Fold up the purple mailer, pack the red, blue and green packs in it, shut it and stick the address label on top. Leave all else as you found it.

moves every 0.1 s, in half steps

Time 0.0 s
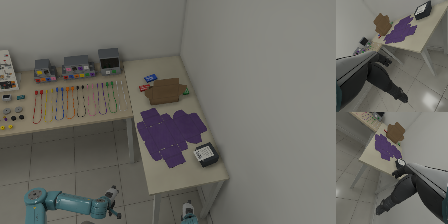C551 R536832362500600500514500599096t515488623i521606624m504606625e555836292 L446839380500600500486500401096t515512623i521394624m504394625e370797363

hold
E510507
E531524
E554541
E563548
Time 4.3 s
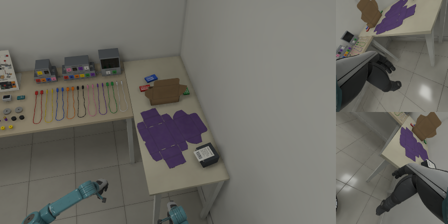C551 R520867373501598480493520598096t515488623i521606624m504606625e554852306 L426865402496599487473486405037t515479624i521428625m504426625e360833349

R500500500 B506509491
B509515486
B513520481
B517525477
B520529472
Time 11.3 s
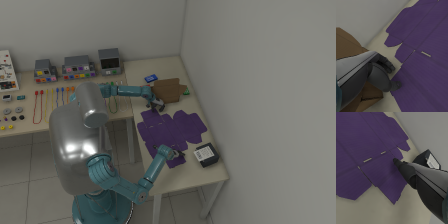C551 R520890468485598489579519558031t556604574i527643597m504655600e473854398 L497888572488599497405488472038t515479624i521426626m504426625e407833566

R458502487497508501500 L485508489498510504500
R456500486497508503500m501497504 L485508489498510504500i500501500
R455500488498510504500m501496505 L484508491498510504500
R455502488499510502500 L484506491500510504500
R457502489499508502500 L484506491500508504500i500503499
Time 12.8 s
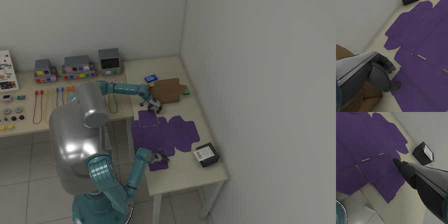C551 R494887460487599495586514549028t556604574i527643597m505650605e455861385 L491883565488599500401488499036t515479624i522428625m504427625e402830569

R472522478534462475500 L515472433499550491500
R465528479535460473500 L515474428500554489500
R456530486535462473500 L515478426502554490500
R446528495534464475500 L511486427501554492500
R435528505531466478500 L509492426499554491500
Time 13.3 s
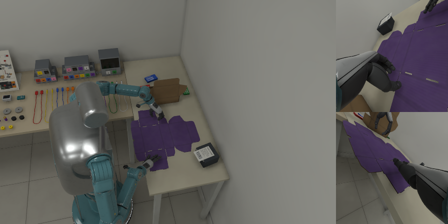C551 R485894457507597524564477573029t556604574i527643597m505653602e444853358 L495877547497600505410495544037t515479624i521427625m504427625e406830568

R424528516528468479500 L507500427499554491500
R412530524528470479500 L505508426500554489500
R401530530526470480500 L503514425500554489500
R397530533526470480500 L501520425499554491500e529508482
R405534536526472480500 L500522426501554492500
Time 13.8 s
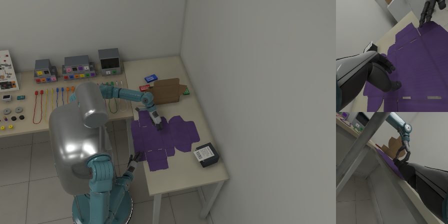C551 R462901464514586549535449579029t556604574i527643597m505653602e429851354 L497879527508600504442502581037t515479624i521427625m504427625e413833564

R421544539525474482500 L500524426502554490500
R449554544521478487500 L499520439499544491500
R487568551512486492500 L500510468500524496500
R509560547506492496500 L501504492
R511534526
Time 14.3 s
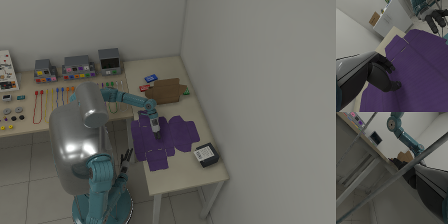C551 R452915476514576563516435574029t556604574i527643597m505653602e426858368 L497883515514599501469503595037t515479624i521427625m504427625e418835560

L498500499
hold
hold
R506500516 L499512502
R511498531500502500500 L500524500
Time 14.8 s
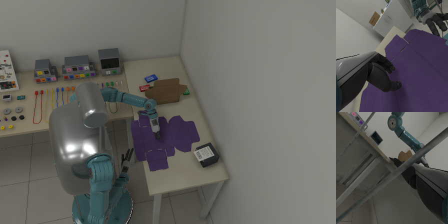C551 R453916477514576564516435574029t556604574i527643597m505653602e428859370 L497883515514599501468503595037t515479624i521427625m504427625e418835559

R514498540 L500528500
R512498540 L500528500
R513498538 L500528500500502500500
R513494536 L501528498
R510478522493502501500 L498530499
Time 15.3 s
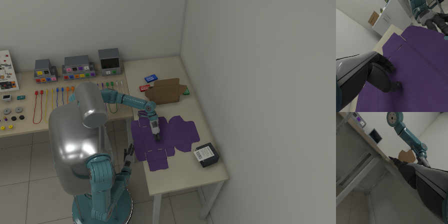C551 R456915487515576563517435574029t556604574i527643597m505653602e430862378 L497888515515599502469503595038t516481624i521427625m504427625e418837558

R508458508488502504500 Lt499499501
R509446495482500506500
R513440495481500505500 Lm500501500
R519438495478500506500m499502497 Lt500494500i500503500m500502500
R527438498475500507500e593486491 Lt500491499i500505499m500503499
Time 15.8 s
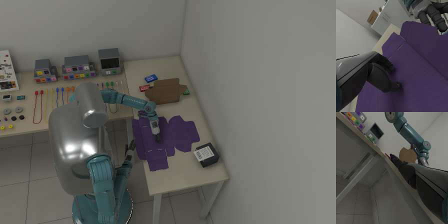C551 R458903486512586550520448583028t556604574i527643597m506650606e442860372 L497888515514599503469502595038t516481624i521428625m504428625e419836558

R535442499474500506500m498504495
R543448501471500507500
R550456504468500509500m496506494 Lt500494500i500501500m500499500
R559464505466500508500m495507493 Lt500496501i500499501
R566476508461500510500m494507492 Lt501498501i500498501m500498501
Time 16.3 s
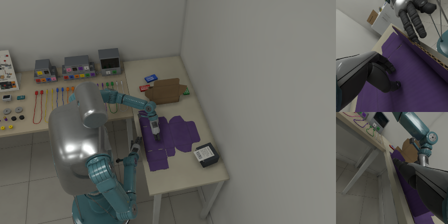C551 R467892485506596525521474594028t556604574i527643597m509650605e465855377 L497888515515599503469501595032t514478623i521432624m504429624e419836558

R563488509460502512500m493508491 Lt501499501i500497501
R546496508473504508500m493506492 Li500496501
R523500503490504502500m492504495 Lt501500500m500499500
R494502500512504498500m491502497
R477504497524504495500m491502497 L498528499i501496501
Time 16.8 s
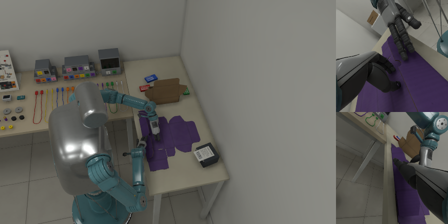C551 R474890485503599511521489597032t556604574i527643597m506657597e473852384 L497888515515599503469502595034t514479623i521432624m504427625e419837558

R465510496528504494500m492501497 L498522499t501500501
R465514496528502496500m494500499 L498518499
R464518498526502495500m496499501 L498512499i500495501
R464520494521502496500 L497508501
R460512481516500498500m498498502
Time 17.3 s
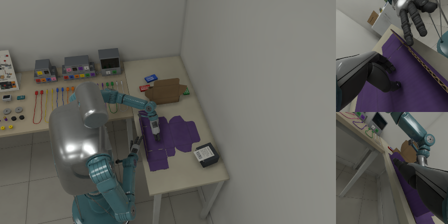C551 R464893485508594534521465591032t556604574i527643597m500659595e459857374 L497888515514599502469502595036t514479624i521429625m504427625e419837558

R462500467510500498500m499497503
R461488453m503495506 Lt501501500
R461484449m505497505
R475490466m505498503
R493496486m503499501 Lt501501501
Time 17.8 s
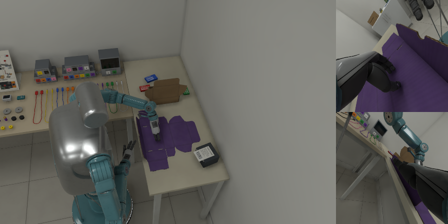C551 R455891475509592538521461590030t556604574i527643597m503654601e450854362 L497888515515599502469503595037t514479624i521427625m504427625e418837558

R501500498 Lt502501501i500499500
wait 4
R502502501 Lt503502501
hold
hold
hold
Rt520490498i499495506m500492508 Lt503502500
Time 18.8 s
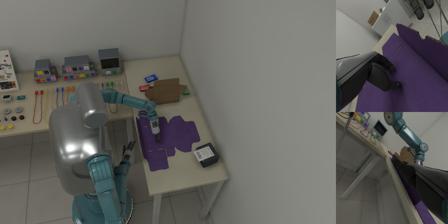C551 R455891474509592538521461590029t556604574i527643597m504653602e450854362 L497888515515599502469503595037t514479625i521426625m504427625e418837558

Rt524488497i498496505m500488511
Rt524487496i497496505m500488511
Rt522484495i497496505m500487510
Rt520483494i498496505m500486509
Rt519481494i499495505m500486508 Lt504503501
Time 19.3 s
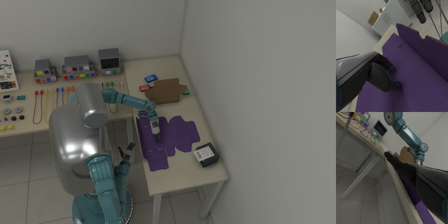C551 R455891474509592538521461590035t586587569i524638603m504637616e450854362 L497888515515599502469503595037t515479624i521426625m504427625e418837558

Rt516482494i499493507m500485507
Rt515480494i499491507m500487506
Rt514478493i499492506m500489504
Rt513477491i500495504m500492502
Rt511476489i500495504
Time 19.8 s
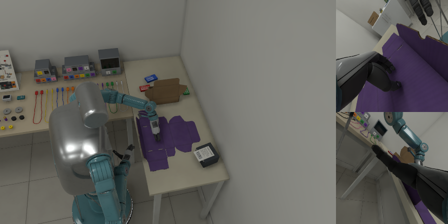C551 R455891474509592538521461590052t612554559i522626613m504615626e450854362 L497888515515599502469503595037t515479624i521426625m504427625e418837558

Rt509476488i500494504m500496500
Rt507475487i499492505m500496500
R504486484500492500500t505475486i499492505m500496500 L492494503493488501500t504503500
R515460454500480500500t502474486i499491505m500496500 L482468506486468503500
R531444437499476508500t500475487i500491504m500496499 L476444505479452504500t501501500
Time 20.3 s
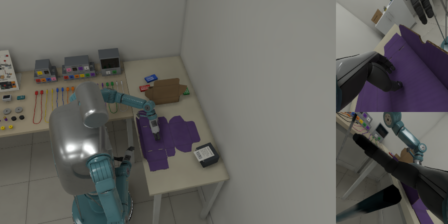C551 R456889472508592538517461591077t623522542i521616619m504610626e456850357 L496886515514599500464505593039t518481625i521426625m504427625e415837560

R549440445497486523500i500491504 L472438499479446504500t498498500
R569446464495502537500 L470446494479446504500t497498500
R586450481493516547500e583422487 L465452490479448504500
R594454492492522551500t499494497e574428498 L462458487478448506500
R596456494491524553500e563434505 L462466487478446506500
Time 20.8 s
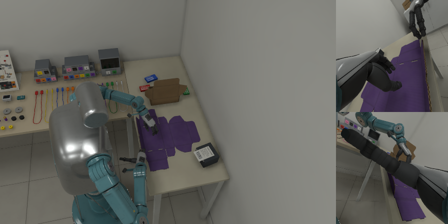C551 R473874461478591535528472592086t623506534i521606624m504606625e479829350 L487871513513598487423519560038t516480625i521426625m504427625e399836565

R593462495492524555500 L462476488479446504500
R588466497492524555500 L460484488479446504500
R581472497493524553500 L459492489479446504500
R573480496493524553500 L457502489478448506500
R569486496495524554500 L456510491479448504500
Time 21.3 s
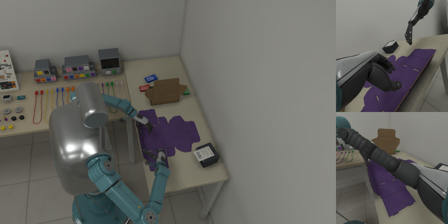C551 R495865460445575538555498583089t622502533i521606624m504606625e489819353 L477867510519595475404523514038t516480625i521426625m504427625e383842560

R566494497497522555500 L456514491479446504500
R560502497500520556500 L464522494482454501500
R554510496503520555500 L478532495491470496500
R548518498504520554500 L494544500498486488500
R546524499504520554500 L504552502502496484500
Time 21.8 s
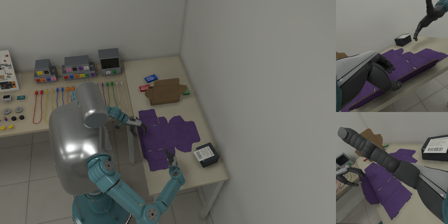C551 R509864460424541550563528573089t622502532i521606624m504606625e490824360 L470874508530591472405524479038t516480625i521426625m504427625e367850546

R539530499503520555500 L507554503504500484500
R536536497503520555500 L508554501504500484500
R533538499504520554500 L506544500504500486500
R531538498504522554500
R529536499503522555500
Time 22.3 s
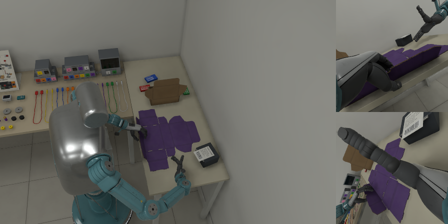C551 R519871460424500565554556563089t622502532i521606624m504606625e490834370 L472885509541588474409536480038t516480625i521426625m504427625e361851540

R529536499503520555500 L500500500
R522528498502514542500
R511514500500508520500
Rm499502500
Rm497505499
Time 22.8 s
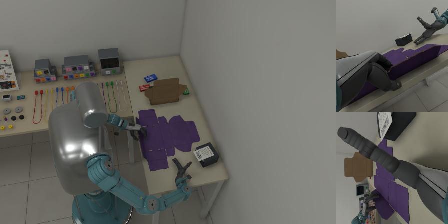C551 R523875460435477572542568560088t622502532i521606624m506604626e489838377 L472885509541588474409536480038t516480625i521426625m504427625e361851540

Rm495508499
Rm494510497 Lt500497500i500503500m500502500
Rm493511496 Lt500495500i500505500m500504500
Rm494508496 Lt500495500i500505500m500504500
Rm496506496 Lt499495500i500505500m500504500
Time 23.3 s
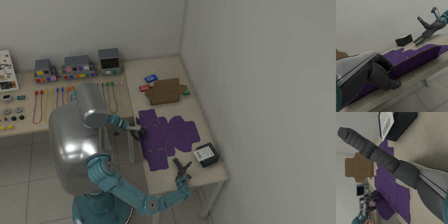C551 R523875460434478572543568560090t622502532i521606624m502609625e489838377 L472885509541588474409536480030t516476625i521431626m504431625e361851540

Rm498504496 Lt499495500i500505500m500504500
R502512496498500504500m501503497 Lt500495500i500506500m500504500
R502512496m502503497 Lt500495500i500506500m500504500
Rm503505498 Lt500495500i500506500m500505500
Rm502507499 Lt500495500i500506500
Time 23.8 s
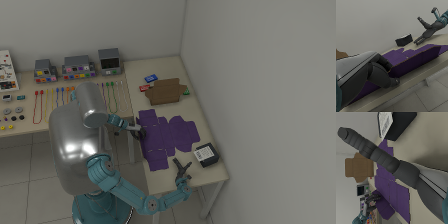C551 R523875460435477572542568560088t622502532i521606624m506604624e489838377 L472885509541588474409536480015t515469625i521440626m504437625e361851540

Rm500507500 Lt500495500i500506500m500505500
Rm497506500 Lt500495500i500506500m500505500
Rm493505500 Lt500495500i500506500m500505500
Rm492504500 Lt500495499i500506499m500505500
Rm492503499 Lt500495500i500501499m500505500
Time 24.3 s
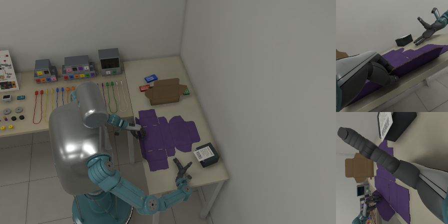C551 R524875460435477572542568560090t622502532i521606624m505608626e489838377 L472885509541588474409536480002t515462625i521446626m504444625e361851540

Rm492501499 Lt500499500m500505500
Rm493499498 Lt500499499i500503499m500500499
Rm495500497 Lt501488495i499510497m500502498
Rm497502497 Lt502478491i499516494m500506497
Rm500503497 Lt503472487i498519491m501509496
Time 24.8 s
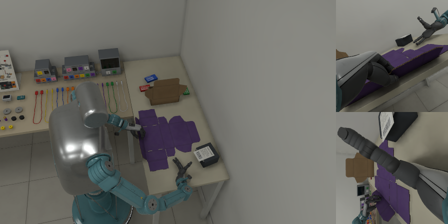C551 R524875460435477572543567560088t622502532i521606624m502604625e489838377 L472885509541588474409536480000t515461624i522448625m504447625e361851540

Rm502506498
Rm503508498
R499510497m503509499 Lm500507496
Rm501509499 Lt503473487
Rm497508499
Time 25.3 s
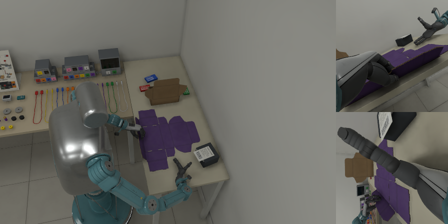C551 R523875460435477572542568560090t622502532i521606624m508608625e489838377 L472885509541588474409536479000t516460624i523449625m505447624e361851539

Rm493506499 L502496501
Rm492502499 L508472501500500506500
Rm492499499 L512444503496500514500
Rm492495499 L514432504495500517500
Rm493496499 L514430504497502518500
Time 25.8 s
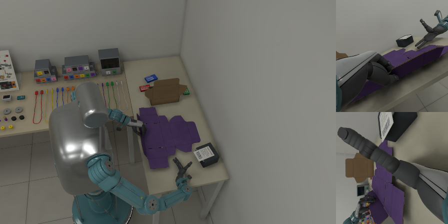C551 R524875460435477572543567560088t622502532i521606624m502605625e489838377 L474874509533590472406527478000t516460624i523449625m505447624e367851544

Rm495497499 L514430502497502518500
Rm497500499 L514430502497500518500
Rm500505499 L514430504497500518500
Rm502509499 L512434503497500518500
Rm503512498 L506456500
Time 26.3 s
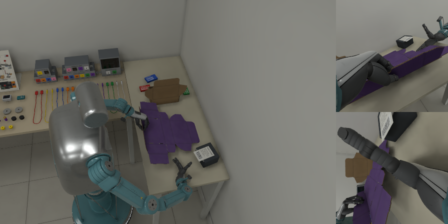C551 R524875460435477572543568560089t622502532i521606624m505605626e489838377 L476856510518593469403512478000t516460624i523449625m505447624e387850551

Rm502513497 L502484501
Rm500512497
Rm497509497
Rm494503498
Rm492499498
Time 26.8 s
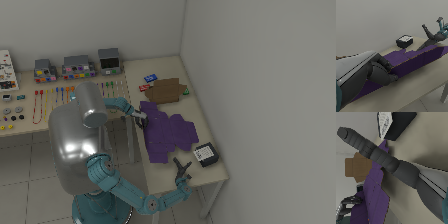C551 R523875460435477572542568560091t622502532i521606624m506610625e489838377 L476856510518593469403511478000t516460624i523449625m505447624e389850551

Rm492498498 Lt504473487i497519490
Rm492496499 L504502500
Rm494496499
hold
Rm497502500 L502500501
Rm499507500
Rm501508500
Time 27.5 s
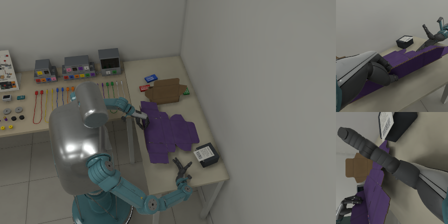C551 R524875460435477572543567560088t622502532i521606624m503604625e489838377 L477856510518593469403511478000t515460624i520449625m505447624e389850551

R493510512m503509499
R488510540m503509498
R484508565
R483508573m497506497
R483508573m492501497
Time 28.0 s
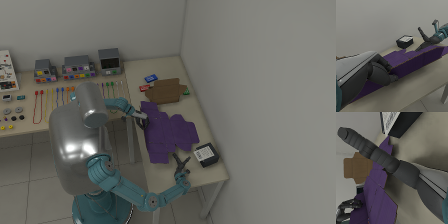C551 R522875469435477573543568559091t622502532i521606624m509610625e489840383 L477856510518593469403511478000t515460624i520449625m505447624e389850551

R481508572m492500498
R480510574m492497498
R480512574m492498499
R480514574m492499500 L500516500501500498500
R480514574m493504501 L496542500502500490500
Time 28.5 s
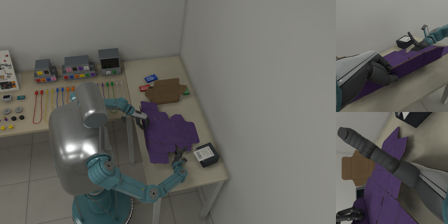C551 R518875489435478573544568559086t622502532i521606624m502601625e489841395 L477857509519593469403512478000t515460624i520449625m505447624e388850551

R483514558m496507500 L493562501502500484500
R488512530m499513498 L491570501503500482500
R492512510i500499500m503514497 L494570498503500482500
Rm506512496 L494570498505500483500
Ri499499500m506508496 L494568498503500482500
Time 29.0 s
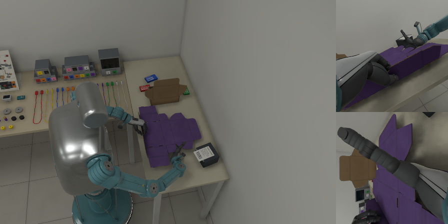C551 R517875497435478573543568559089t622502532i521605624m506607627e489841401 L475874509532591472406527479000t515460624i520448625m505448624e370851545

Ri499496501m503506496 L494568498503500482500
Ri499494502m497506496 L496554498504500486500e470502474
Ri500497501m492505496 L500528500503500493500e488500488
Ri500500501m492504496
R498510499499498502500i500502499m492504497 L502502501
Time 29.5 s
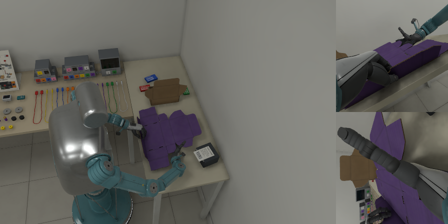C551 R516875497435478573543568559087t622502532i521602625m507606624e489841401 L474884509541588475409537480000t515460624i520448625m505447624e363852540

Ri500502499m492505499
Ri501504499m492506500
Ri501508497m492504501
Ri501507498m492503501 Lt503480492i500515494m500505498
Ri501506498 L502500501500500504500t501493498i500505498m500502499
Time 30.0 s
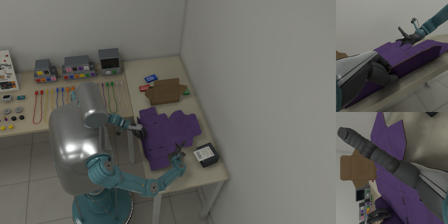C551 R517875497435478572544567560089t622502532i521606624m504607626e489841402 L474884509541588474409536480000t515460624i521448625m505447624e363852540

Ri500502499m493501500 L504498502498500510500t500501500i499500500m500499500
R493512497i500499501m495500499 L505498504499500513500t499501500i498499500m500499500
Ri499497501m496501497 L505498504499500513500t500501500i499498500m500498500
Rm498503496 L505498504500500511500t500501500i499497500m500497500
Rm499506496 L506498502500500511500t500504499i499492499m500494500
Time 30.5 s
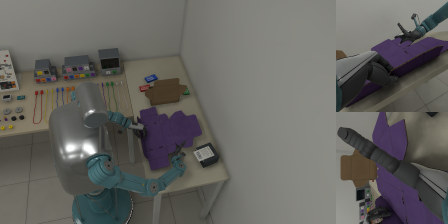C551 R517875497434478572543567560088t622502532i521606624m503604626e489841402 L474884510533591474406528479002t515463624i520447626m505445625e368852543

Rm499508496 L506498502501500513500t500512499i500486500m500488500
Ri500496501m499509497 L506498502501500513500t500516500i501484500m500487501
Ri501494502m498511497 L505498504499500513500t500518501i501482501m500486501
Ri501494502m496511498 L505500504499500513500t500516500i501484500m500485500
Ri501494502m494509499 L507500505499500513500t500510500i501489500m500487500
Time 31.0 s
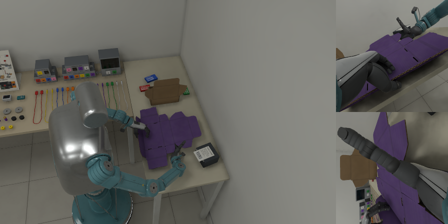C551 R516875497435478572543568560088t622502532i521602625m506608625e489841401 L475883510522594474404517479043t515483625i520424626m505427625e374852546

Ri501494502m492507499 L508498506500500511500
Ri500496501m491502499 L507500505500500511500
Ri500501500m492498499 L507500505501500513500
Ri499509497m493496499 L507500503501498513500
Ri498512496m494497498 L506502502499498513500t501500500
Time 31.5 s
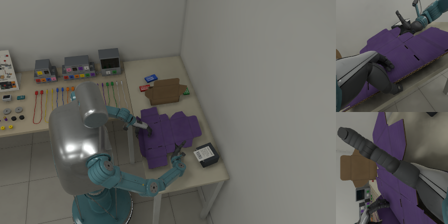C551 R517875497435478572544567560086t622502532i521600626m503606626e489841402 L476883511512596474403506479055t515489624i521418625m505418625e381853547

Ri498512495m495499498 L506504502500500511500
Ri498511495m496503498 L506504502500500511500
Ri500509496m497508498 L506504502499500513500
Ri502502499m498512498 L504504500499500513500
Ri502497502m499514497 L504508500t500499500
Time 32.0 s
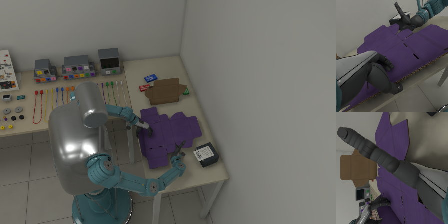C551 R516875497434478572543567560091t622502532i520611622m504605625e489841402 L477884512502596474402496478055t515489624i521418625m505418625e386853547

Ri502493503m499514497 L504512500
Ri502491503m497512496 L504518500m499499500
Ri502491503m496508497 L505526498
Ri501492503m494502497 L503534497
R499512497498498499500m492500498 L502540496m499495503
